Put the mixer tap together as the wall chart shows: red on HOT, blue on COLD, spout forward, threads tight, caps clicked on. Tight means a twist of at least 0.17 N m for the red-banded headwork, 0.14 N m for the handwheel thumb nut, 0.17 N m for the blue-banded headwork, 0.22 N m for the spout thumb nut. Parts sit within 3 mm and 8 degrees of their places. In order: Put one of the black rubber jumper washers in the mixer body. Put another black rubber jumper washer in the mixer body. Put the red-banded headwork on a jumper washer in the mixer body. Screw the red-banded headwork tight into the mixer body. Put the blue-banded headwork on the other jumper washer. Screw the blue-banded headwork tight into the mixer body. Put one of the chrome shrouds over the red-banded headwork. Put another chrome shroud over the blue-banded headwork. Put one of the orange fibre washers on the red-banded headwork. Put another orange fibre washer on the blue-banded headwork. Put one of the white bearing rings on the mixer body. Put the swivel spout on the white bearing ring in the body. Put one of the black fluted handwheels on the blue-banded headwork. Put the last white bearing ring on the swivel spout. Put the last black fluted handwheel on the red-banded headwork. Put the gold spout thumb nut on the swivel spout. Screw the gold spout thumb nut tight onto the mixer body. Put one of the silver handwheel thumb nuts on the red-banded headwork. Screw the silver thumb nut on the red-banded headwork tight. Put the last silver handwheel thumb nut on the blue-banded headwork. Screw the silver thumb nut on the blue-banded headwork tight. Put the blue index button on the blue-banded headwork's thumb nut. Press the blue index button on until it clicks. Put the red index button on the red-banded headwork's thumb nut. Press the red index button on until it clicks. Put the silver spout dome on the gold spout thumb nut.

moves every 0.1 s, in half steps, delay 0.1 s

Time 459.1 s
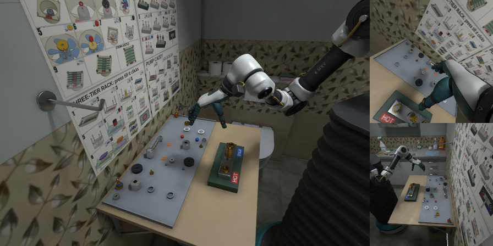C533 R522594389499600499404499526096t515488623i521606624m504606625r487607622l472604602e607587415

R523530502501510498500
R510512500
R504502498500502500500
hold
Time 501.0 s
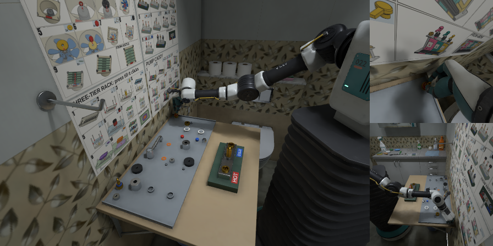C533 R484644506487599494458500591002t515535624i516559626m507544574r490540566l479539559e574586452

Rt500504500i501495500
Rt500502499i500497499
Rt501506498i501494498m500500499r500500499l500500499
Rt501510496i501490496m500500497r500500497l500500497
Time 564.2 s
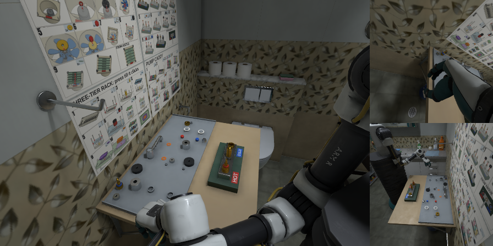C533 R479630310500600500423500564033t515523624i524570625m506571625r490541566l478539560e572605316

R500496500t500499500i500501500m500501500
R495496506499502502500t500495500i500505500m500504500
R486496519499504502500
R472496542498508503500
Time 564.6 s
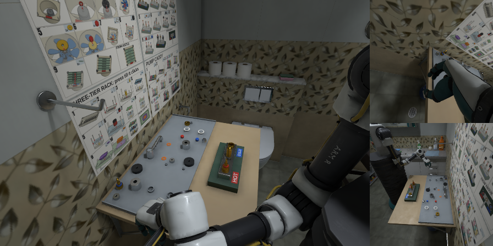C533 R478630312499600499424500565037t515521624i524573625m506573625r490541566l478539560e571605317

R460494562494512505500t500499500
R449494581493516507500
R440494597491520509500
R433494602490520510500
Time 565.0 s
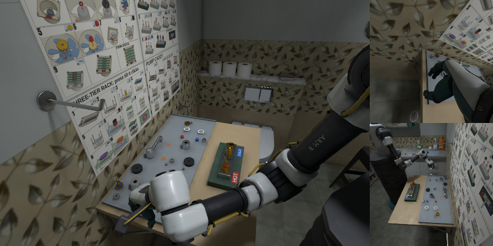C533 R468629327495600495431500572042t515518624i524575625m506575625r490541566l478539560e564602332

R433494602492520511500
R435494603493522513500
R435496603493522513500
R433498602493520513500
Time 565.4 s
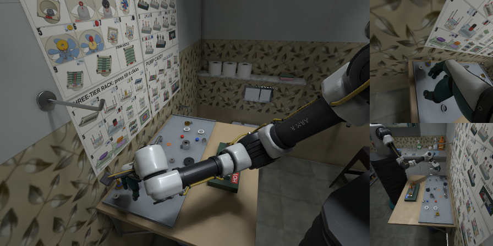C533 R453629349486599490443500582042t515519624i524575625m506575625r490541566l478539560e554592352

R434502601495520511500
R444506588495518511500
R456510567496514509500
R474516543498510506500
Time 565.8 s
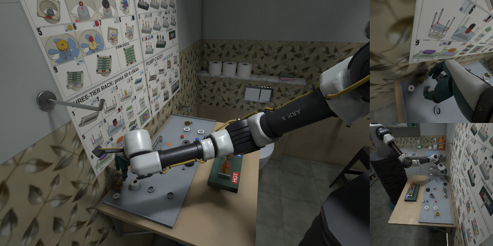C533 R440631370477597487455501589042t515519624i524575625m506575625r490541566l478539560e545584357

R489520519
R498522503
R500518497502500501500
R502514497
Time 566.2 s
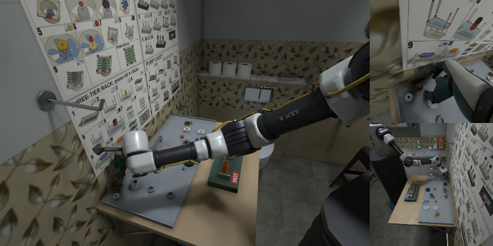C533 R437635374475596487457501590042t515519624i524575625m506575625r490541566l478539560e541583355

R501508498
hold
hold
hold
R488498489
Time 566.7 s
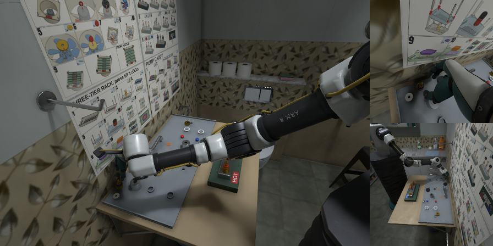C533 R436637374475596488457500590042t515519624i524575625m506575625r490541566l478539560e541584353

R474502481
R479508485502500501500
R493516493
R501530498
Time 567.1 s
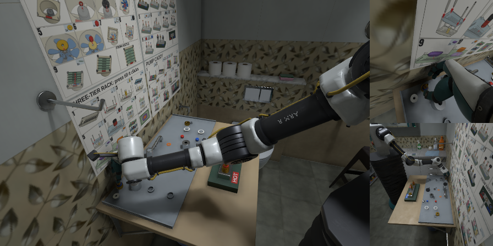C533 R432638372475596488457500590042t515519624i524575625m506575625r490541566l478539560e537584348

R503542500
R503544500
R504540498
R501526498
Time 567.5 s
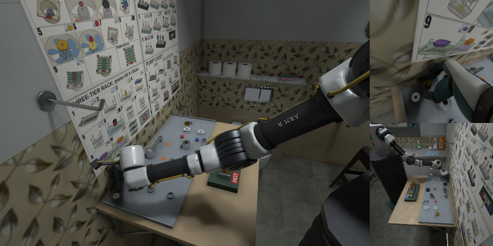C533 R432647372475596488457500590042t515519624i524575625m506575625r490541566l478539560e534585343

R504516498
hold
R503498500
hold
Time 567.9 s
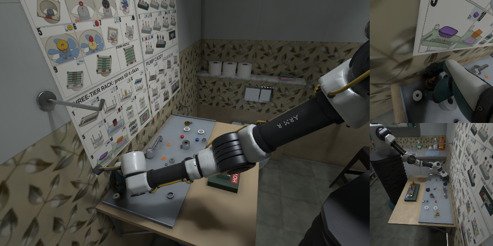C533 R432652372475596488457500590042t515519624i524575625m506575625r490541566l478539560e533585340

R503496500
Rt500506500i500495500m500495500
hold
Ri500495500m500495500
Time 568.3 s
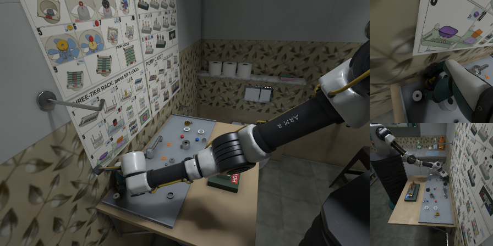C533 R432652372475596488457500591037t515521624i524573625m506573625r490541566l478539560e533585340

Rt500504500i500495500m500495500
Rt500504500i500495500m500495500
Rt500504500i500495500m500495500
Rt500504500i500495500m500495500
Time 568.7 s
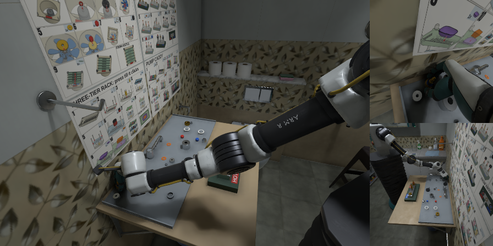C533 R432652372475596488457500591025t515526625i524567625m506566625r490541566l478539560e533585340

Rt500499500i500495500m500495500
Ri500497500m500500499
Rt501509498i499497499m500496498r500500499l501500499
Rt502519495i499495498m500494497r500500497l501500497
Rt502522494i499494498m500492497
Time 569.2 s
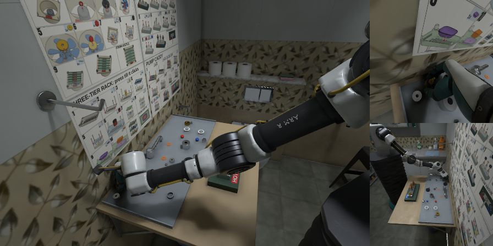C533 R432652372475596488457500591023t515526625i524563626m506564625r490541566l479539559e533585340

R504494498t501516496m500493498r500500497
R503486500i499492498m500492497r500500497l501500497
R504476501
R512464497t501516495r500500497
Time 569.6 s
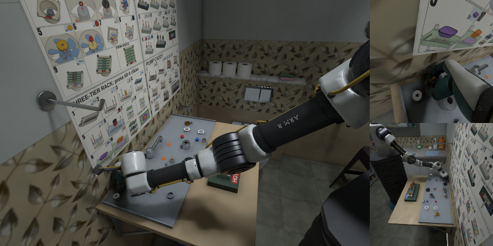C533 R432652372475596488458500591020t515529624i524564626m507564625r490540562l479539556e533585341

R527454490i498492497r500500497l500500498
R541446485t501519494i498491497m499490496l500500498
R546444484t502521493i498490496r500501497l500501498
R538458485m499489496
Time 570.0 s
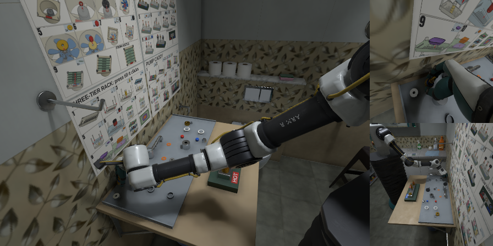C533 R437643370474596489458499591020t515529624i524564625m507563625r490540559l479539553e541587349

R525472489l500501499
R512484494r500501499l500501499
hold
hold
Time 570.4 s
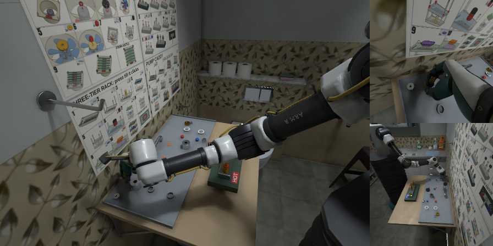C533 R443637368474596489458499591019t515529624i524564625m506563625r490541557l479540552e547587355

Rr499501499l500501499
B500500499
B495499492
B486497480
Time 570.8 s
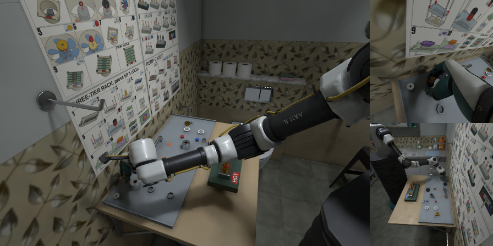C533 R443637369475596489458500591019t515529624i524564625m506563625r490542556l478542551e547587356

B475495466
B466493453
B458492442
B453491433
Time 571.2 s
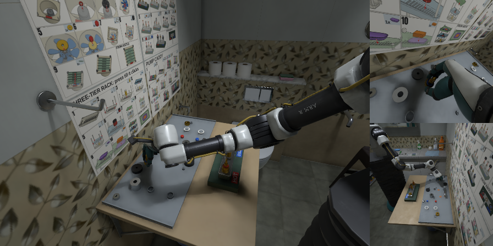C533 R464637394474596492469500595019t515529624i524564625m506563625r490542556l478542550e564587367

B449491428
B448491426
B449492428
B453492434
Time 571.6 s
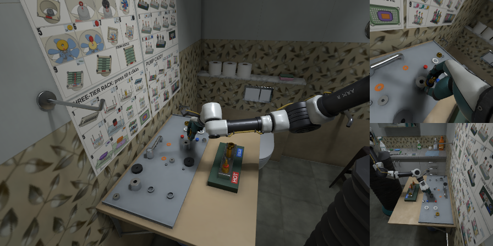C533 R512637434472596497490500599019t515529624i524564625m506563625r490542556l478542550e602587385

B458492441
Rt501521493i498490497r500501500 B466493451
B475495464
B485497479
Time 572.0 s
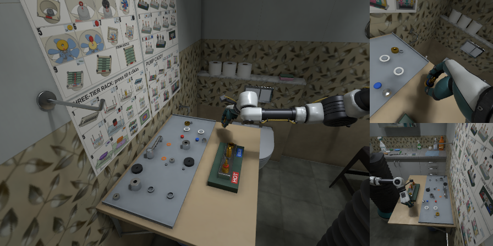C533 R551637455472596502505500600019t515529624i524564625m506563625r490543556l478542550e637587394

B494499492
hold
hold
hold
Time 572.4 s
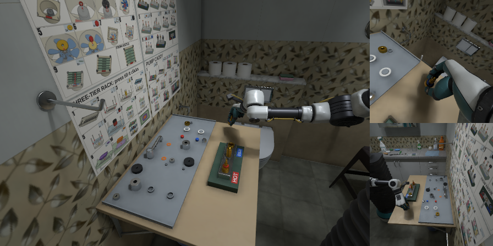C533 R560637459472596503509500600019t515529624i523564625m506563625r490543556l478542550e644587395

hold
hold
hold
hold
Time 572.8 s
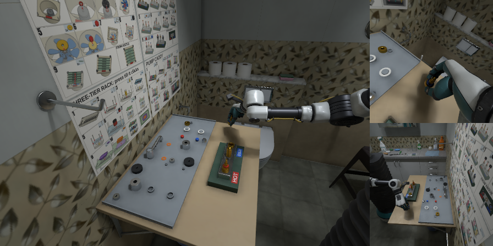C533 R560637459472596503509500600019t515529624i523564625m506563625r490543556l478542550e644587395

hold
R499494492500488500500t500520493i499490497m500489495
R497490483500474500500
R498486472500452500500
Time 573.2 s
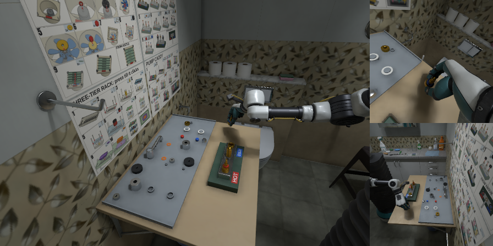C533 R560637458472596501503500600019t515529624i524564625m506563625r490543556l478542550e645587396

R495482459500432500500
R492478453500418500500
R489478447500412500500
R489478447500414500500
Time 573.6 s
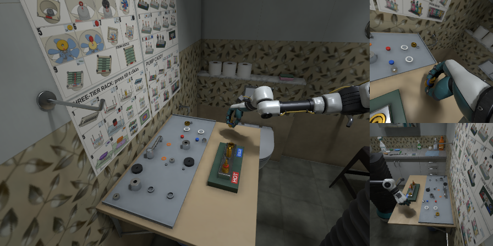C533 R558634449476596488454500589019t514529624i524563625m507563625r490543556l478542550e656581403

R489480450500418500500
R488480455499422502500
R489482457499426502500
R490482456500426500500
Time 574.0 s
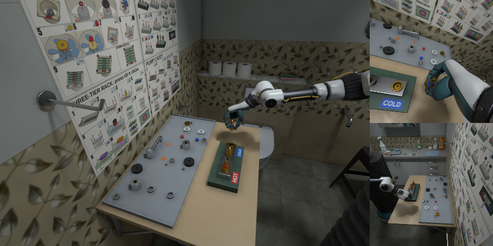C533 R556631439487596476412500548019t514529624i524563625m507563625r490543556l478542550e660571411

R488484455500426500500
R488484452500424500500
R486484448500418500500
R485484442498410499500t502521494
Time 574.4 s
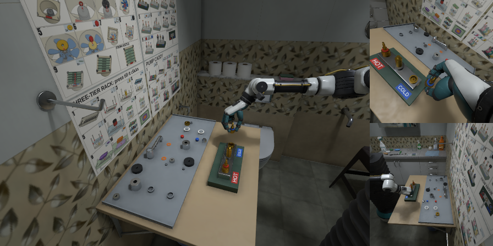C533 R555629429501596474400500495019t514529624i524563625m507563625r490543556l478542550e652569412

R487488443498414499500
R489496447498424499500
R494504464500448500500
R497512480500474500500
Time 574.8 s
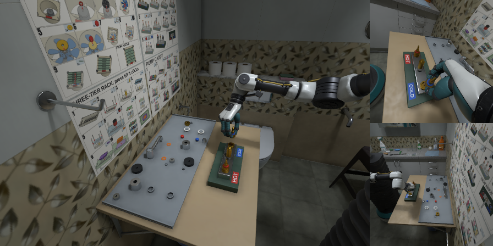C533 R552628419516596478420500441019t515529624i524563625m507563625r490543556l478542550e632574405

R500516493
R502516497
R504512498
R502506497
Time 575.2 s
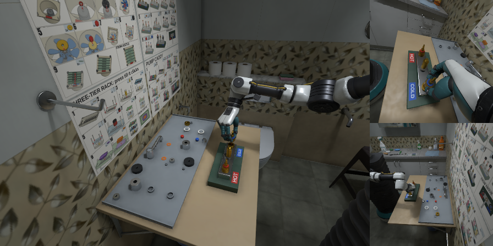C533 R552632418517596479424500435019t515529624i524563625m507563625r490543556l478542550e626575401

R501502496
hold
hold
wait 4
Rt503521493
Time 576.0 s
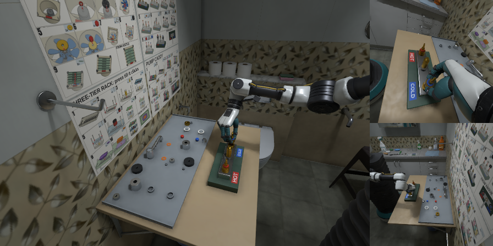C533 R552633418517596479424500435019t515529624i524563625m507563625r490543556l478542550e625575401

R504494498
hold
hold
R501496498
R500500497
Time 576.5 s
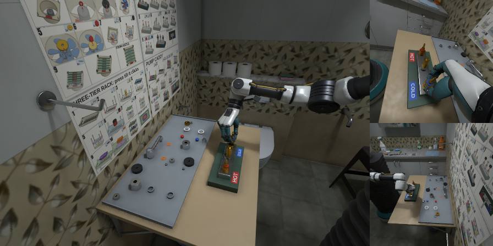C533 R552633418517596479424500435019t516529624i524563625m507563625r490543556l478542550e626575401

R499504494
R501508496
R501508498
R503506500
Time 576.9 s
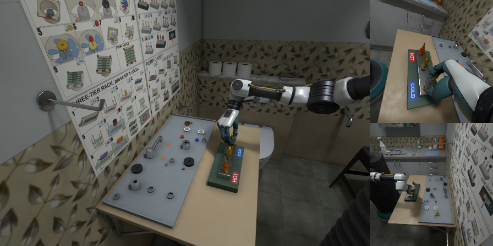C533 R552634417517596479424500435019t516529624i524563625m507563625r490543556l478542550e624575400

R504504498
R502502497
R502500497
R502500497
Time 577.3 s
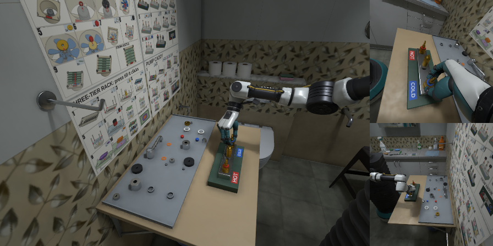C533 R552637418517596479424500435019t516529624i524563625m507563625r490543556l478542550e624576399

hold
hold
R504498498500514500500t501520494i499492498
R504498498500532500500t500517494i499493498m499491496
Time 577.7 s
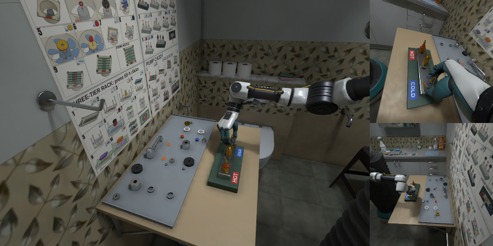C533 R552637418517596479424500435019t516529624i524563625m507562625r490543556l478542550e623576399

R506498499500556500500t500516496i499494499m499492497
R506498499500572500500t500514496i499495499m499493497
R507498500500576500500
R506498499499574502500t501513496
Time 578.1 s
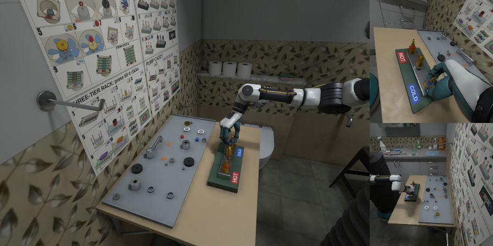C533 R552637418510596475406501467020t515529624i524563625m506563625r490543556l478542550e639578403

R505498496499572502500t501512497
R505498496500570500500
R505498496500570500500
R504498495502572501500
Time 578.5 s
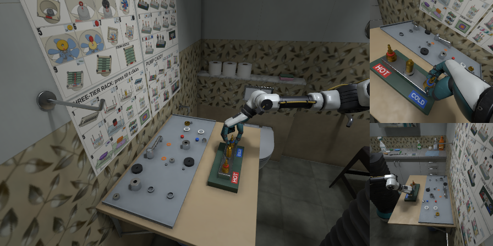C533 R553637418495596473402500519020t515529624i524564626m506563625r490543556l478542550e655580403

R504498495502576501500
R504498495500582500500
R504498495500586500500
R502498494500596500500
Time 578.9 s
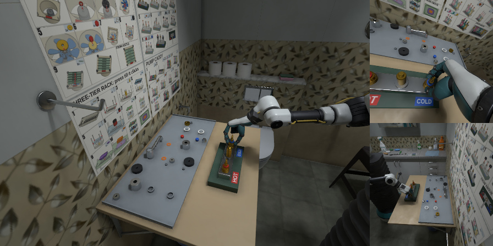C533 R553637417481596479426500568020t515529624i524564626m506563625r490543556l478542550e659589393

R503498492502606501500
R501498491501610498500
R500498493501612498500
R497498493501610498500
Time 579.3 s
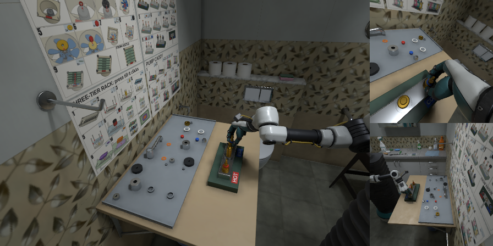C533 R553637417472596497491500600020t515529624i524564626m506563625r490543556l478542550e647600372

R497498493501610498500
R497498493500610500500
R496496495500610500500
R496496495498604499500
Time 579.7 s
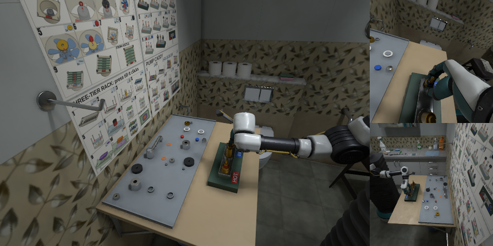C533 R553637417478596518566501575020t514528624i524563625m506562624r490543556l478542550e622597362

R496496495500594497500
R498496496500560497500
hold
hold
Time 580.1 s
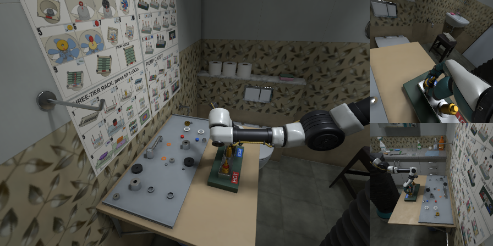C533 R552637417493596527597500525020t514529624i524564625m505563625r490543556l478542550e602583363

hold
Rt501507498i499497499m500497499
R501496498500496500500t500501500i500499500m500499500
R503496500499486502500t500498500i500502500m500502500
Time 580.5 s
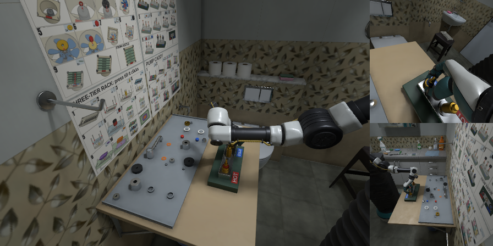C533 R552637417495596527598500520020t514528624i524564625m506563625r490543556l478542550e601583364

R503496500496472499500t500496500i500504500m500504500
R502496501492452497500t500494500i500507500m500506500r500499502l500499501
R502496501489430495500t500496500m500506500r500498503l500499503
R503496502488408489500i500503500r500497505l501498506
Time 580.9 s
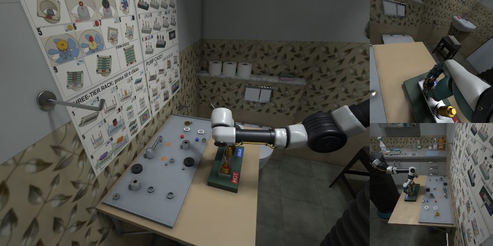C533 R552637417490597522592500540028t514525624i524568626m505567625r490543556l478542551e606587363

R505494504488396486500t501500500i499500500r500499506l500499504
R502494504492390484500m501500501r500500504
R499496502495390484500r500501503l500500502
R498498499497390480500r500500502
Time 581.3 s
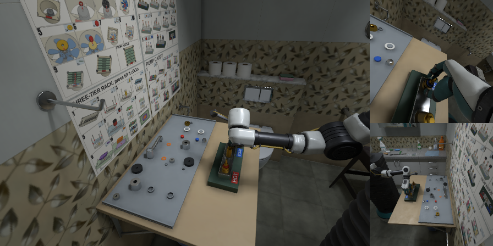C533 R552637417490599505541500591033t515523624i524571626m506571625r490541563l478540556e623597365

R498496499500388483500r500500502
R500496497501388491500l501500502
R501498498501390498500r500499501
R503498500500390500500r500499501
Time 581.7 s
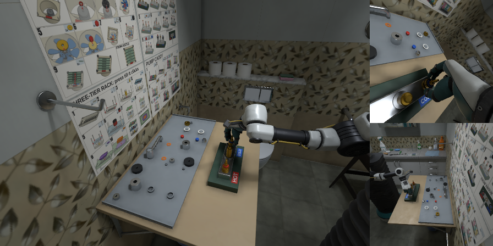C533 R552637417500600500460500592033t515523625i523570626m506570626r490541565l478540558e640599372

R501496498500392500500l500499501
R500496497499398502500
R500498497497406500500
R501496498497412500500
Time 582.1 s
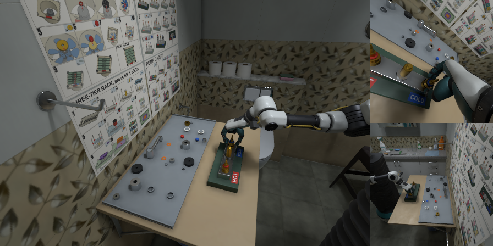C533 R553637417500600501410500545033t515523625i523570626m506570626r490540566l479539559e653592390

R500496500499418502500
R499496502498422499500
R500498500498422499500
R500496500498420499500
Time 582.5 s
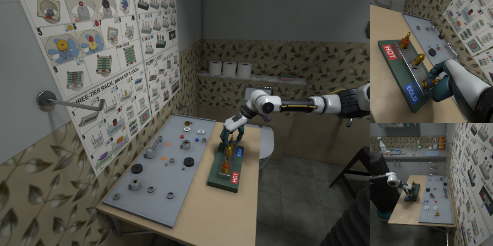C533 R553637417500600501403501475033t515523625i523570626m506570626r490540566l478539559e652582401

R500496500498418499500
R498496499498410499500
R500496497498408499500
R499494494498432499500
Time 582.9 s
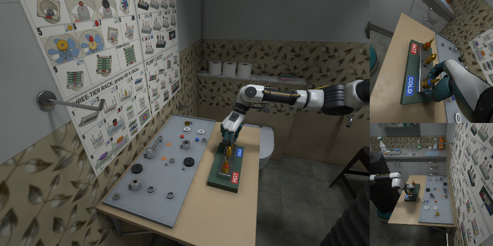C533 R553637418500600501436501423033t515523625i523570626m506570626r490540566l478539559e636579401

R500494493498468499500
hold
hold
hold
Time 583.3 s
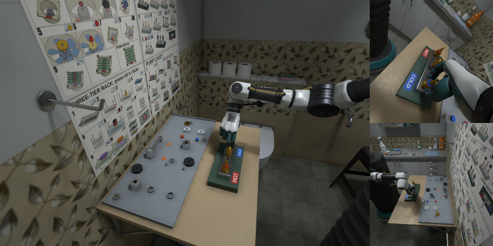C533 R552637417499600500463500407033t515523625i523570626m506570626r490540566l478539559e624577398

hold
R501496498500502500500t500505500i500494500m500494500
R501496498500506500500
R501496498500514500500t500505500i500494500
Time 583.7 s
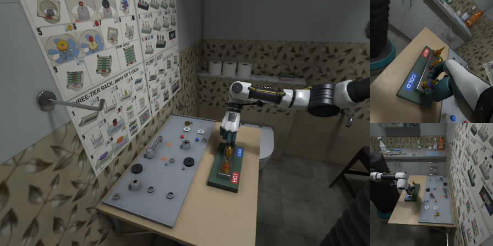C533 R552637417500600500461500408028t515525625i524568626m506567626r490540566l478539559e624577398

R502496497500526500500i500498499m500498499
R504496498500550500500t500509498i500495499m500496498r500500499l501501499
R504496498500570500500t502517495i499492497m499493497r500500497l501500497
R504496498500580500500t503518495i499492498m499492497
